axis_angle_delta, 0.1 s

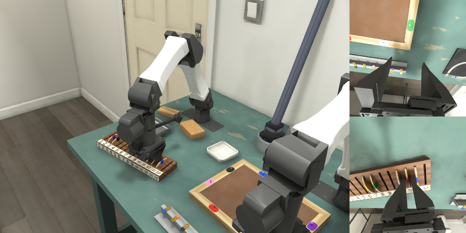R 385 -170 39, -1 0 -100, -23 97 0, 16. L 396 294 109, -2 -3 -100, 5 100 -3, 75. Camera 821 468 649, -54 -67 -51, -78 62 0

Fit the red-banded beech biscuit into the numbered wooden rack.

right position: 0.0 0.0 0.0; rotation: 0.10 -0.07 0.99 0.3; gripper: 0.2
